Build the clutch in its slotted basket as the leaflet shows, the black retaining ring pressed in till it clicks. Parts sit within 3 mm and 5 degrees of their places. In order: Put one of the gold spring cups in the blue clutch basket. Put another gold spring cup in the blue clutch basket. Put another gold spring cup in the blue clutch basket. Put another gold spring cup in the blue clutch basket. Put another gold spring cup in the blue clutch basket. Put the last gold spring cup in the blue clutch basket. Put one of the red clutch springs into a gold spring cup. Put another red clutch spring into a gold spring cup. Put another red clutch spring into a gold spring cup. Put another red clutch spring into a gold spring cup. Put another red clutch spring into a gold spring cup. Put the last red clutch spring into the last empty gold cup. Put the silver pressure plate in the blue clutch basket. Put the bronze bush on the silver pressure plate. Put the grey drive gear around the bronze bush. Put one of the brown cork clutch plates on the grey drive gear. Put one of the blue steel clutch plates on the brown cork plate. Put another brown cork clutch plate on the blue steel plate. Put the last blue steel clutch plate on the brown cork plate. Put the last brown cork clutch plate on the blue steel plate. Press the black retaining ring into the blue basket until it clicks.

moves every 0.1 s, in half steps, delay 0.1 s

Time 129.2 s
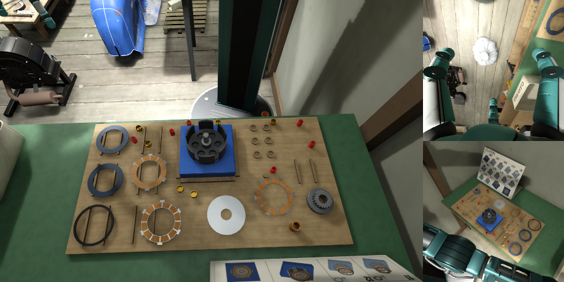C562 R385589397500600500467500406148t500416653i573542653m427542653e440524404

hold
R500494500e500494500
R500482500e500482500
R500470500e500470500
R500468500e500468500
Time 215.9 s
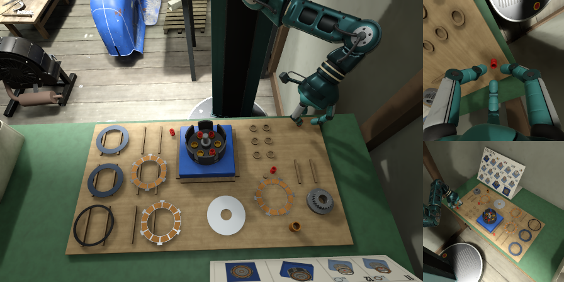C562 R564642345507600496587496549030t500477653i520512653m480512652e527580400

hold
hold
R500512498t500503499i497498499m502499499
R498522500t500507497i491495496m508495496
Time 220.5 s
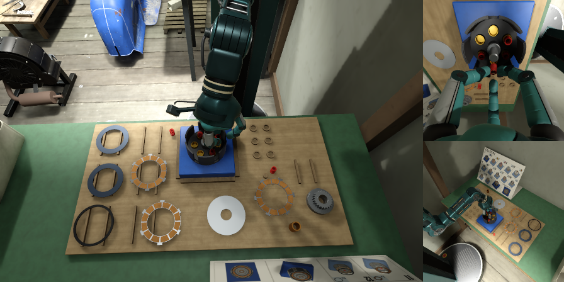C562 R501626322509600500548495587019t500484653i514508653m481511652e513581402

R500520500
R498524500
R498524502
R500520500
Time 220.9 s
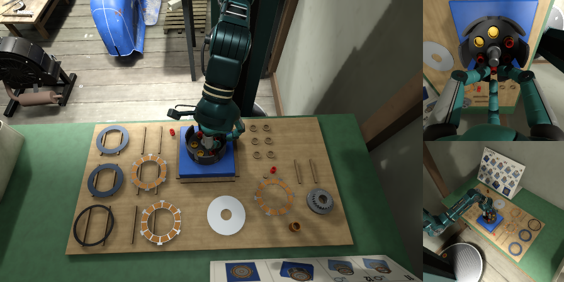C562 R501630322509600500548495587019t500484653i514508653m481511652e513581402

R500516500
hold
hold
hold
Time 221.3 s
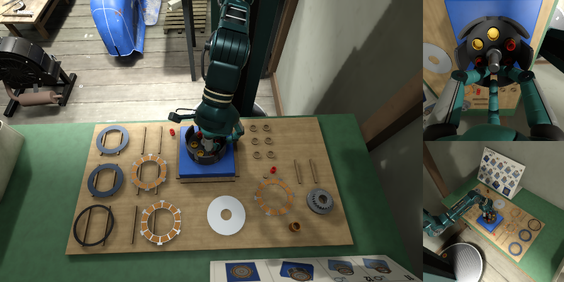C562 R501633322509600500548495587019t500484653i514508653m481511652e513581403

Rt500499500i500500499
Rt500499500i499500500
Ri501500500m499501500
Rt500499500i502501500m498501500
Rt500498500i502501500m497502500
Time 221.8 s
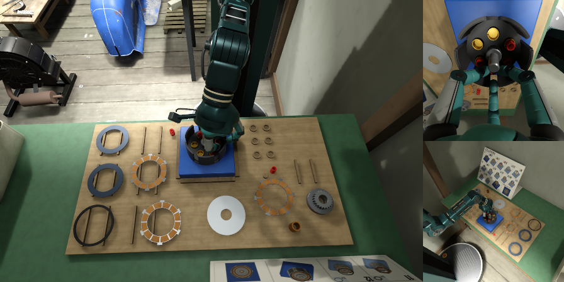C562 R501633323509600500548495587021t500483653i514508653m481511652e513581403

Rt500497500i503502500m497502500
Rt500494500i505503500
hold
Rt500497500m501499500
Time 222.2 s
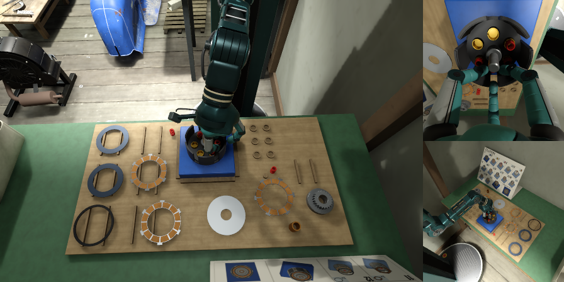C562 R501633323509600500548495587029t500479653i518511653m478513652e513581403

Rm502499500
hold
hold
hold
R500496500
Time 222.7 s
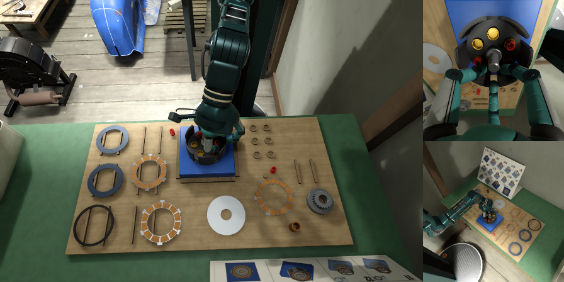C562 R501633323509600500548495587030t500477653i520511652m479512652e513581403

R500484500
R502462500
R517450492
R543450481
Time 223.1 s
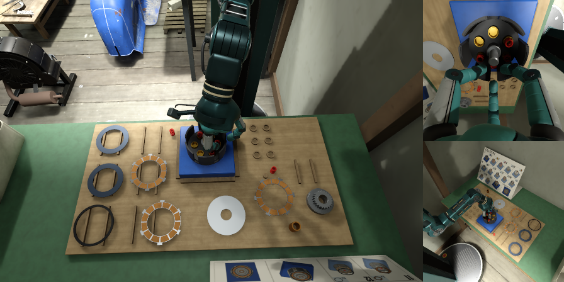C562 R501628322509600500548496587030t500477653i520512652m479512652e513581403

R567466469499500504500
R584488462495500507500
R592506460494500509500
R592514462494500509500
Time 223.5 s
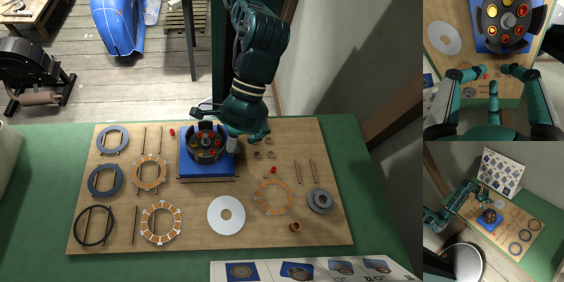C562 R515622316505600498548499587030t500477653i520512652m479512652e515580397

R586526463494500509500
R578544465494500509500
R562562473494500509500
R539570483
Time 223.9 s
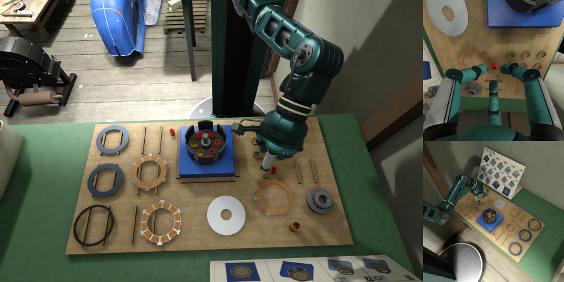C562 R532629308497600494548506587030t500477653i520512652m479512652e521578390

R521566492497498503500
R507550496
R502532500
hold
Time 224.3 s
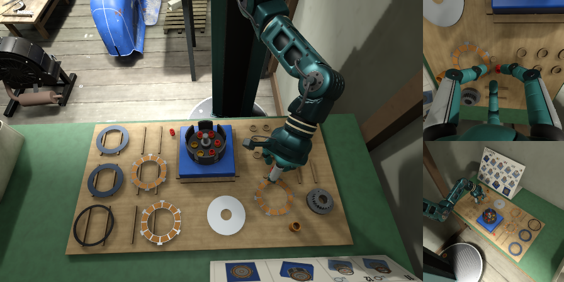C562 R536642306495600492547509588030t500477653i520512652m479512652e524577387

hold
hold
hold
R500512502t500503499i498499499m502499499
R501522504t500509497i490494496m510495496
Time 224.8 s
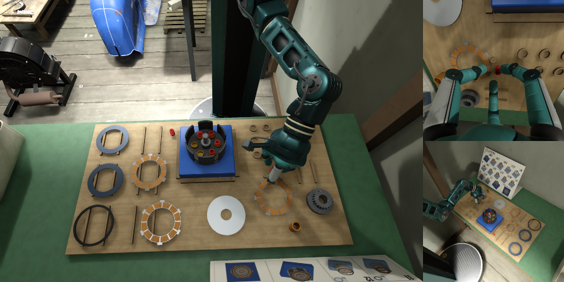C562 R536642306495600492547509588030t500477653i520512652m479512652e524577387

R501524504t500503499i497498499m502499499
R500516502t500508497i490494496m509495496
R500510500t500496501i504502502m496502502
hold
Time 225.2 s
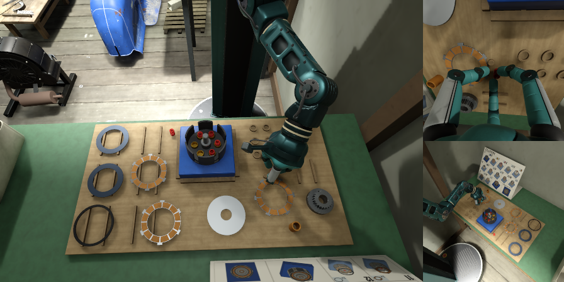C562 R536647307495600492547509588018t500483651i514508650m485509650e524577387

Rt500494502i507504503m495503503
Ri504502501
Ri496498501m504497501
Ri495497500
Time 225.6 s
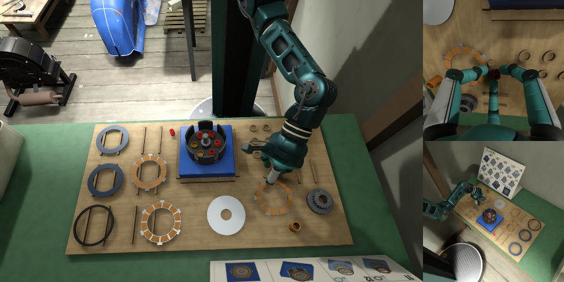C562 R536647307495600492547509588027t500479652i519511652m481511652e524577387

hold
hold
hold
Ri499499500m501499499
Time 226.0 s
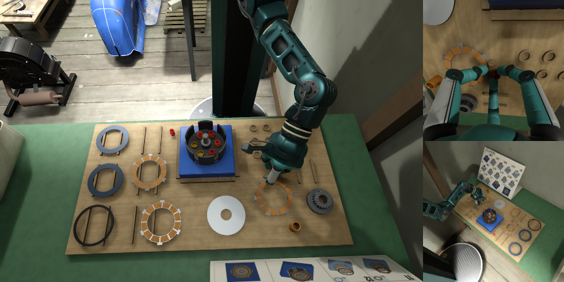C562 R536647307495600492547509588020t500478652i515508653m485508653e524577387

Ri498499500m502499499
Rm503498498
Ri497498499
hold
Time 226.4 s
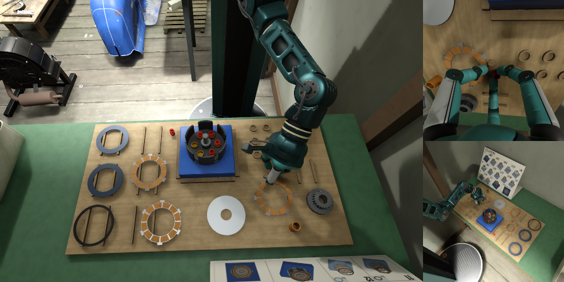C562 R536647307495600492547509588019t500478652i514508653m486508652e524577387

Ri497498498m503498499
Ri497498497
Rm503499500
R500496500
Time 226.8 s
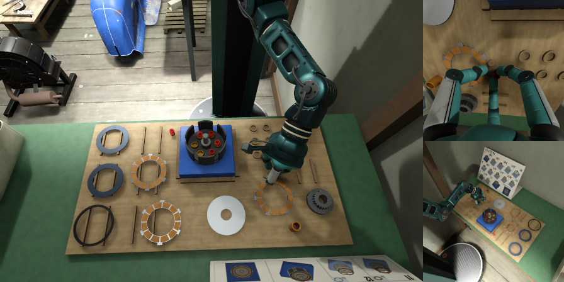C562 R536647307495600492547509588019t500478652i514508652m486508652e524577387

R496478501
R492458502
R478438505
R462426506
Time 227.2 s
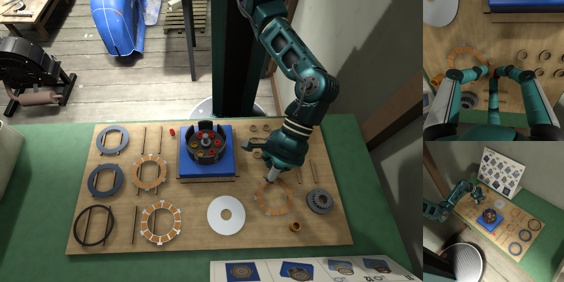C562 R536643307495600492547509588019t500478652i513508651m486508653e523578388

R440428509
R426436509
R415450512
R408456511
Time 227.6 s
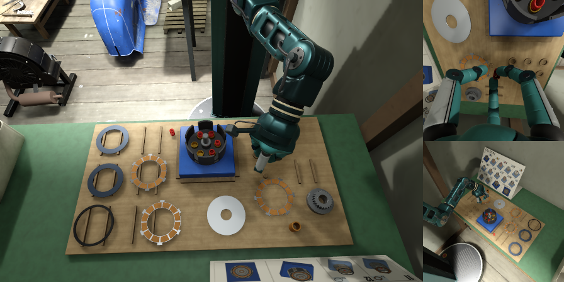C562 R525629309496600492547509588019t500478652i513508651m486508653e519579392

R404462512
R406464512
R405470514
R404480512
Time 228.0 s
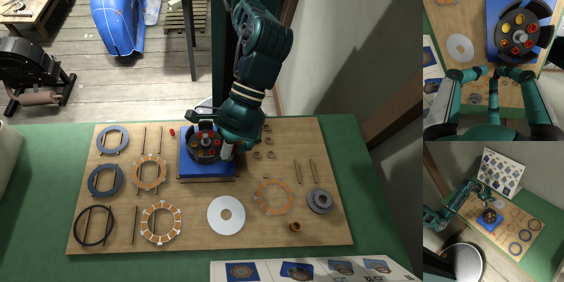C562 R506620311496600492547509588019t500478652i513508651m486508653e514580395

R419508511
R438534507500502500500
R464546505
R486540501
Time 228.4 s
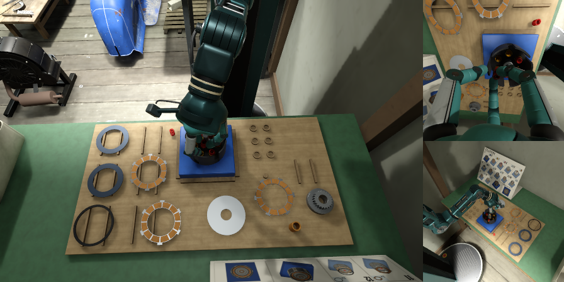C562 R489621314496600492548509587019t500478652i513508651m486508653e511580397

R498524500500500502500
hold
hold
hold
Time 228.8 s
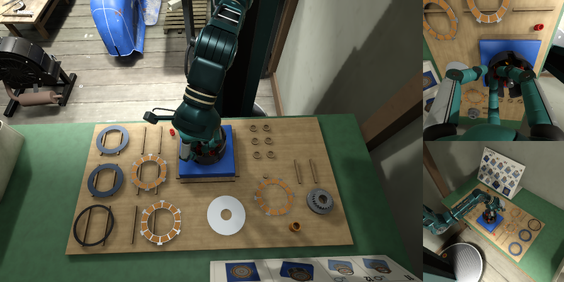C562 R487626314496600493548509587019t500478652i513508651m486508653e511580398

R500510500
R502520500
R502524500
R502522500
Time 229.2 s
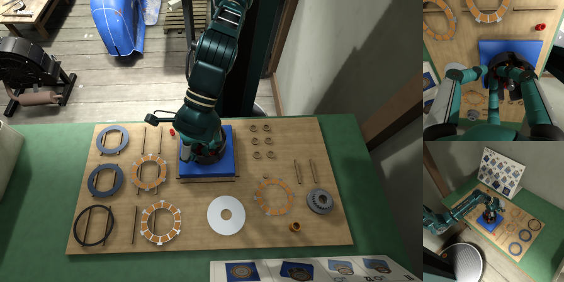C562 R487629314495600493548509587019t500478652i513508651m486508653e511580398

R500518500
R500512500
R498506500
hold
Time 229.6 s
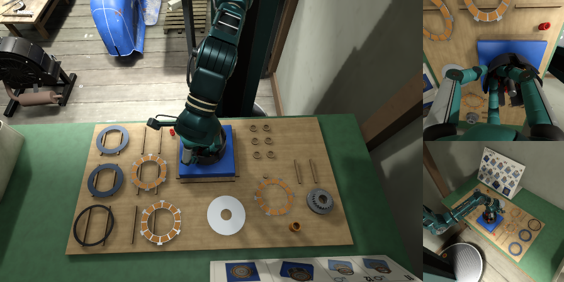C562 R487632314495600492548509587019t500478652i513508651m486508653e511580398

hold
hold
Ri500500501m500500499
Rm500500499
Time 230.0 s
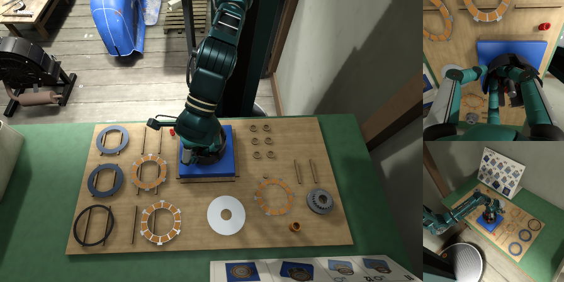C562 R487632314495600492548509587019t500478652i513508651m486508653e511580398

Ri501500500m499500500
Rt500498500
Rt500497500i501501499m498501500
Rt500496500i502501499m498501500
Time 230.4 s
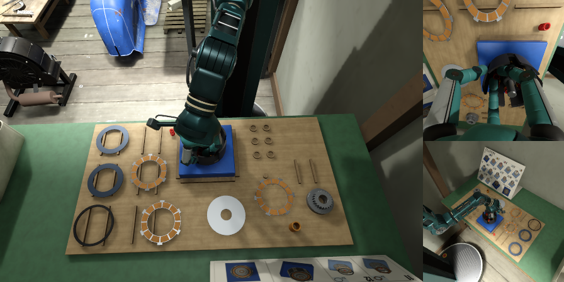C562 R487632314495600492548509587021t500477652i514508652m485509653e511580398

Rt500499500i502501500m498501500
Rt500501500i504502500m496503500
Rt500502500i504502501
hold
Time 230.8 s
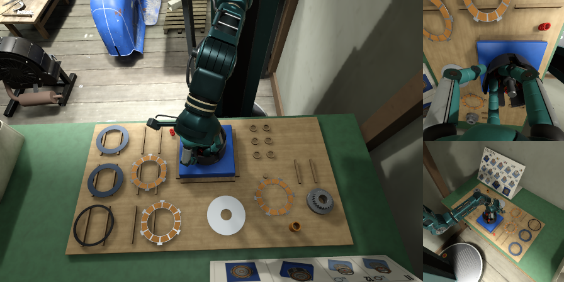C562 R487632314495600492548509587026t500476652i517510651m482510653e511580398

hold
R502498500
R500492500
R500470500500504500500
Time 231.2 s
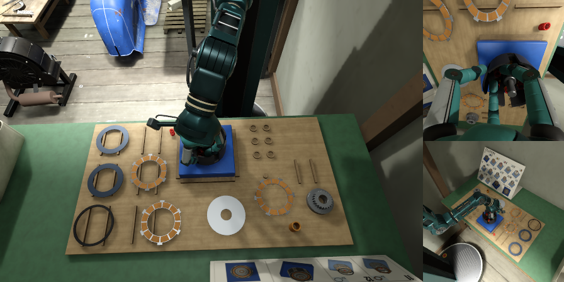C562 R487632314495600492548509587029t500477652i519511652m480512653e511580398

R498446502500510500500
R492434510500522500500
R482442520500532500500
R470466531500538500500
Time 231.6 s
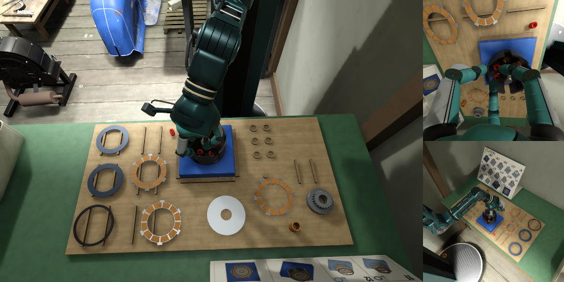C562 R486621315495600493557509581029t500477652i519511652m480512653e511580397

R461492539502538500500
R460508543502538500500
R460512541500538500500
R461512539500538500500
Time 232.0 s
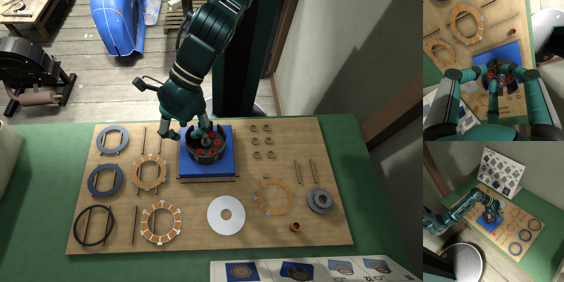C562 R478620324493600495577509563029t500477652i519511652m480512653e511580399

R461514539500538502500
R463520538502538502500
R465528538500538500500
R466536534500540500500
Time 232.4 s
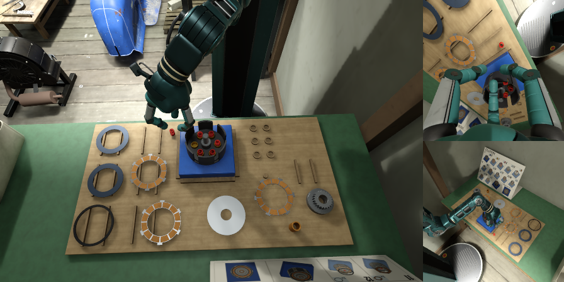C562 R470623332492600497591509540029t500477652i519511652m480512653e511581402

R468546533500538502500
R475560526502534502500
R482570520500528500500
R490562510500518500500
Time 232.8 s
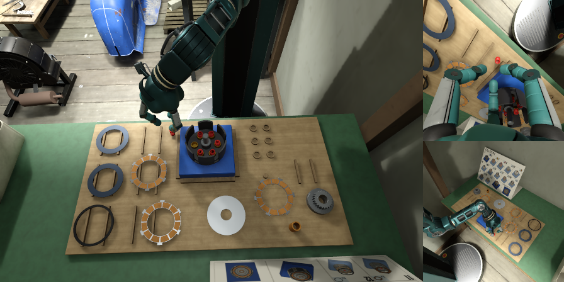C562 R465632338491600499598509517029t500477652i519511652m480512653e511581403

R495548505
R498526500
hold
hold
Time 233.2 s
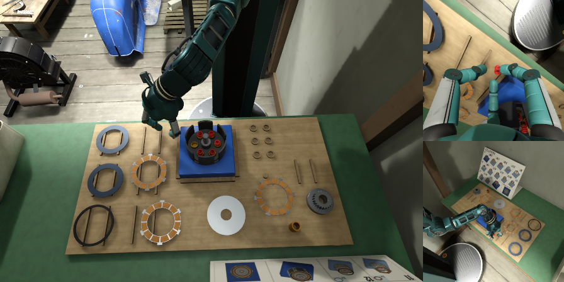C562 R463642339491600499599509509029t500477652i519511652m480512653e510581402

hold
R502510500t500501499i498499499m504498498
R502522500t500507497i490494496m511493495
R502524500t500502499i497498499m504498498
R500518500t500508497i489494495m511494495
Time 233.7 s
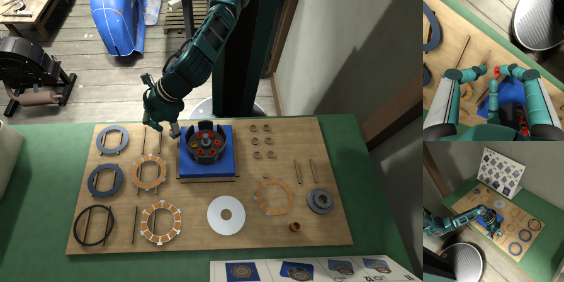C562 R464644339491600500599509509023t500479651i517510651m484510651e510581402

Rt500497502i505503502m494503502
Ri506503503m494504503
R500502500i508504504m492505504
Rm496502502
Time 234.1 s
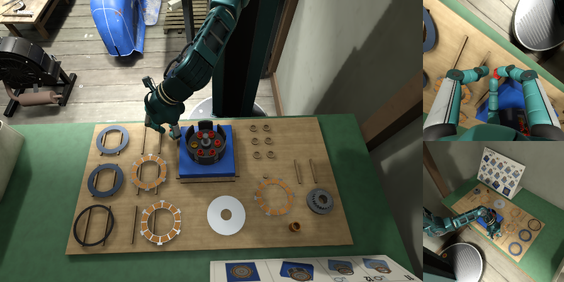C562 R464647339491600499599509509021t500480651i516509651m484509651e510581402

Ri496497500m504498500
R500500500
hold
hold
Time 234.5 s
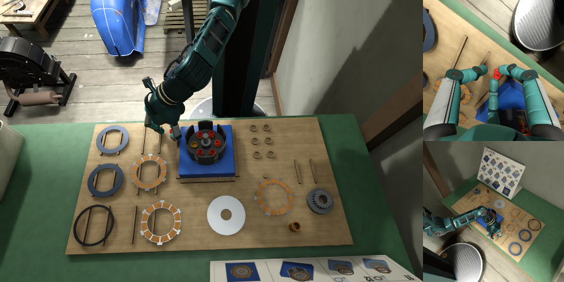C562 R464647339491600499599509509023t500478652i516509653m484509653e510581402

hold
hold
Ri499499500m502499500
Ri498499500m503498500
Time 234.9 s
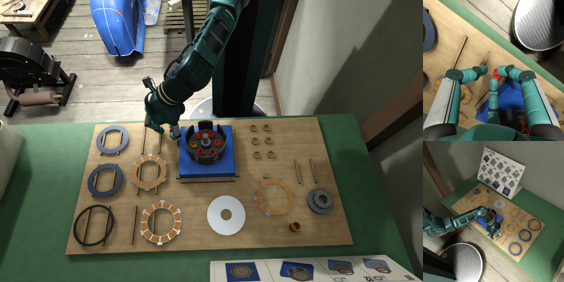C562 R464647339491600499599509509020t500478652i515508653m485509652e510581402

hold
Ri497498499m504498500
hold
Ri496498498m503498499
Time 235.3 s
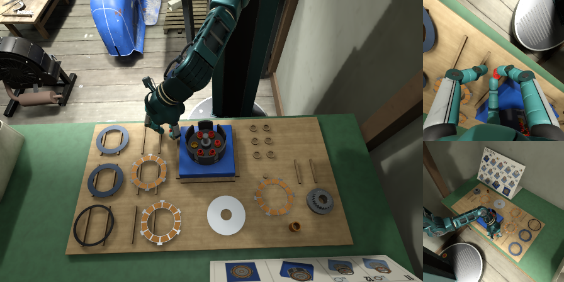C562 R464647339491600499599509509019t500478652i514508653m486508653e510581402

Rm502499497
R500496500i496498497
R500478500m501499496
R504454499
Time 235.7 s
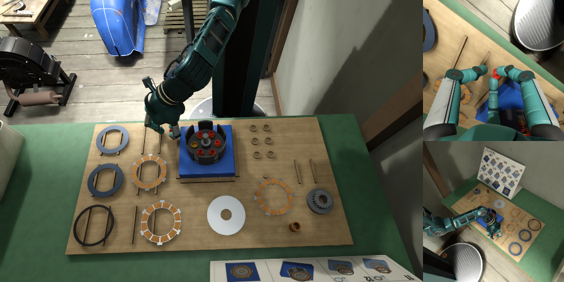C562 R464647339491600499599509509019t500478652i513508652m486508652e510581402

R509430492500502500500
R516416486500504500500
R527412474500506500500
R541418463502506500500
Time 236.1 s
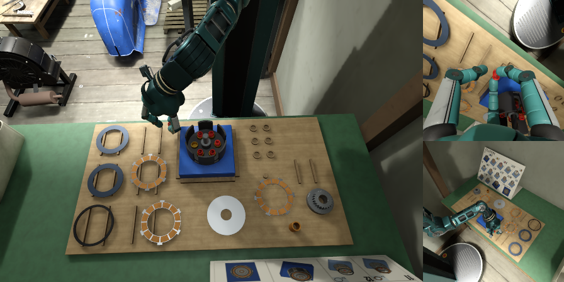C562 R465634338491600499599509508019t500478652i513507651m485508651e510581402

R553430450502506500500
R559448442
R556488447500504498500
R546522458500504498500
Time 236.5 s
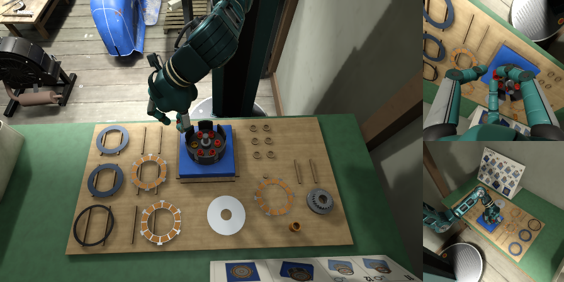C562 R475619328491600500599509504019t500478652i513507651m485508651e510579392

R528540476
R512538489
R502526498500500500500
hold
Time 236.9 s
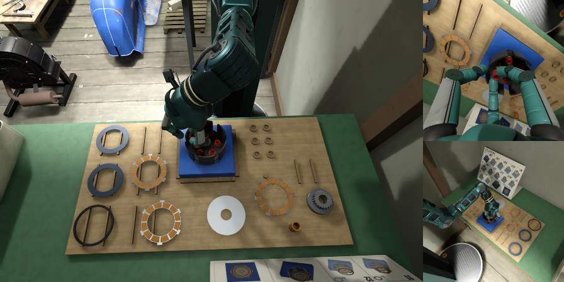C562 R482624322491600500600509502019t500478652i513507651m485508651e511578388

hold
hold
R503508503500496500500
R503518505500492500500
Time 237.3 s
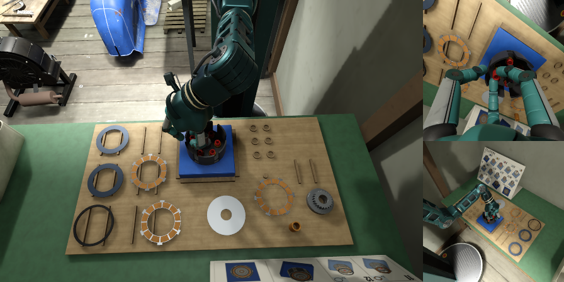C562 R482626322491600500600509502019t500478652i513507651m485508651e511578388

R503524505
R500524502
R500520500
R500516500
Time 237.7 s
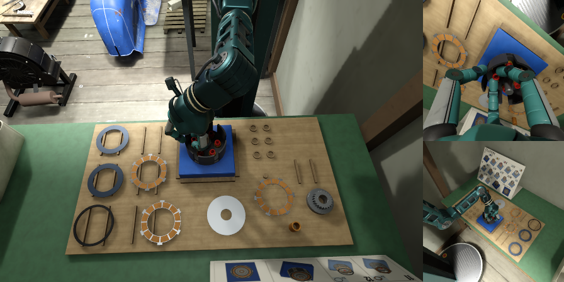C562 R482631323491600500599509506019t500478652i513507651m485508651e512578389

hold
hold
hold
R500500500i501500501m500500501
Ri499500500m501500500
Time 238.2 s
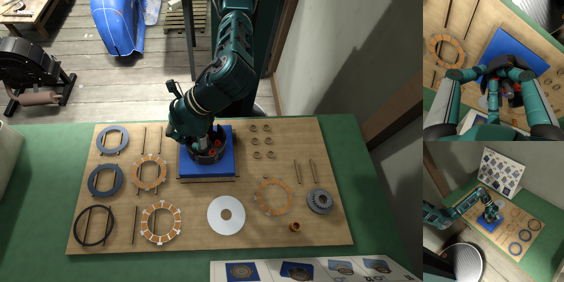C562 R482633323491600500599509506019t500478652i513507651m485508651e512578390

Rt500499500i501500500m499500500
Rt500498500i501501499m499501499
Rt500498500
Rt500499500
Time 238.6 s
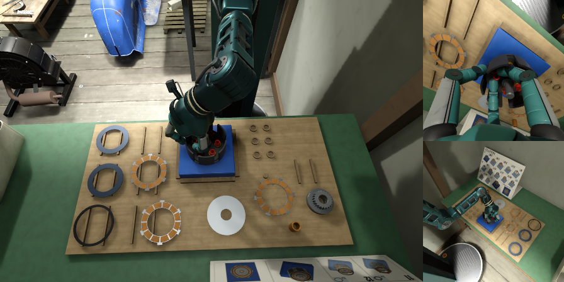C562 R482633323491600500599509506022t500477652i514508651m484509651e512578390

Rt500501500i502501500
Rt500501500i505503501m498501501
R500498500m497502502
R500496500
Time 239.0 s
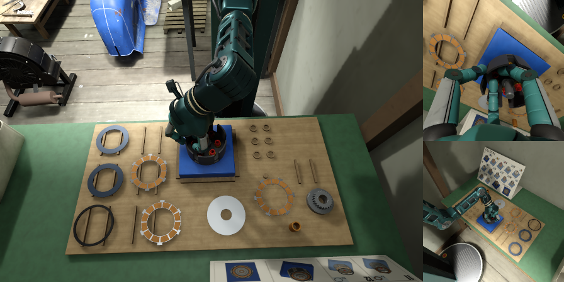C562 R482633323491600500599509506025t500477652i517510652m483510651e512578390

R500488500
R500472500
R500460500m499501500
R500452500
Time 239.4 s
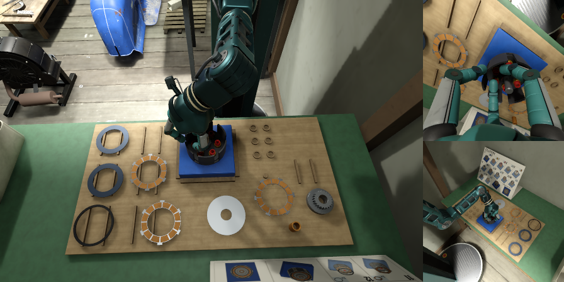C562 R482629323491600500599509506028t500477652i519511652m481511652e512578389

R500454502i501500500
R500462500
R500476500
R500488500
